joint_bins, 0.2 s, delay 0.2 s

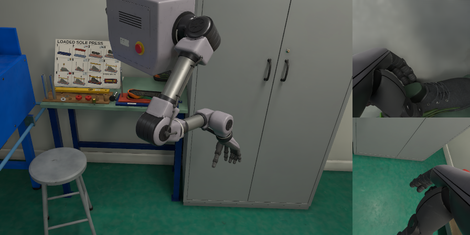R joints -50 6 130 0 -59 0, 142 -299 848, -28 -9 -96, 96 6 -29, 96, tips 15 -12 123, 26 105 124, 5 106 125, -16 106 122, -40 102 103. L joints 38 24 33 10 -31 36, 634 568 877, 23 -13 -96, -70 -71 -7, 42, tips 15 -19 124, 23 -76 126, 5 -75 125, -11 -40 66, -27 -38 60. Torso joints 565. Base. Camera -769 -889 1691, 62 59 -51, 71 -71 4

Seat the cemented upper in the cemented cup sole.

128 128 128 128 128 128 255 128 128 128 128 128 128 128 128 128 128 128 128 128 128 128 128 128 128 128 128 128 82 128 127 128 128 130 128 128 130 128 128 128 128 128 128 128 128 128 128 128
